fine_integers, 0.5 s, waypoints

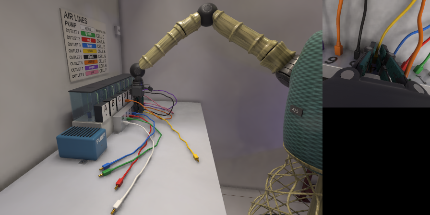R 825 -410 51, -1 0 -100, 15 99 -1, 13. Base. Camera 689 629 379, 0 -96 -29, -100 0 1
82464,-40976,5073,-2392,-31242,75,1288,0,0,0

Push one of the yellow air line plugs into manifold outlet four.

82471,-40957,5113,-2399,-31353,32,2859,32,0,13
